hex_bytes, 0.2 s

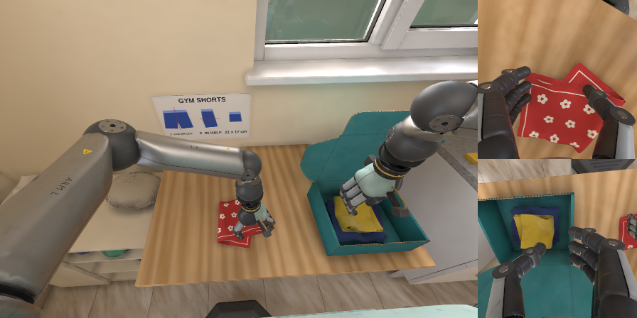R 331 479 266, 7 100 1, -100 7 -7, 33, tips 0 -26 145, 23 25 147, 0 25 147, -23 25 147. L 51 677 269, 11 99 -12, -91 5 -41, 77, tips 0 48 145, 23 -47 147, 0 -47 147, -23 -48 147. Base. Camera 719, 0 75 66, 100 0 0

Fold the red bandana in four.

800800800800800800BC180080080080080080080080080080080080078678578E79E79E8F37568007EF80380082E80280082980080082A803800800800
